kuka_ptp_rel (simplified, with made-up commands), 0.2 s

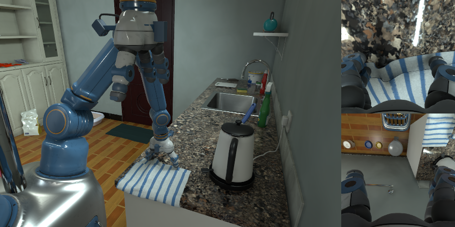R joints -36 27 15 65 -20 104 -42, 376 45 465, 0 0 -100, 0 100 0, 115, tips 0 -72 116, 15 70 117, -15 70 117. L joints 3 25 -49 134 -5 8 133, 248 434 28, 0 14 -99, 99 -12 -2, 105, tips 0 64 116, 15 -63 118, -15 -63 118. Torso joints 249. Camera 571 -297 551, -34 87 -36, 93 37 2

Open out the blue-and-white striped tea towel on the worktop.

L: PTP_REL {A1 1.43, A2 0.50, A3 1.07, A4 0.09, A5 0.23, A6 -0.89, A7 -0.42}
L: GRIP(98.6)
L: SET_thumb({thumb_x 0.0, thumb_y -0.3, thumb_z -0.7})
L: SET_index({index_x 0.0, index_y 0.2, index_z 0.1})
L: SET_middle({middle_x 0.0, middle_y 0.1, middle_z 0.1})
